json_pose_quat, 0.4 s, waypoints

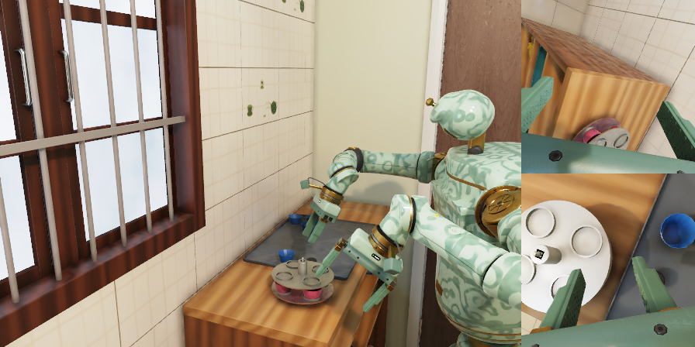R 521 -51 133, 44 14 -89, 30 -96 0, 51. L 441 313 164, 56 -8 -82, 82 -12 57, 110. Base. Camera 505 1149 609, 13 -96 -23, -99 -13 -1
{"right": {"position": [0.521, -0.051, 0.133], "rotation": [0.036, -0.960, -0.145, -0.236], "gripper": 0.051}, "left": {"position": [0.441, 0.313, 0.164], "rotation": [0.225, 0.722, 0.626, 0.193], "gripper": 0.110}, "base": [0.000, 0.000, 0.000]}

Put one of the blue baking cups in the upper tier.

{"right": {"position": [0.517, -0.174, 0.118], "rotation": [0.014, -0.970, -0.064, -0.234], "gripper": 0.055}, "left": {"rotation": [0.224, 0.722, 0.626, 0.193]}}
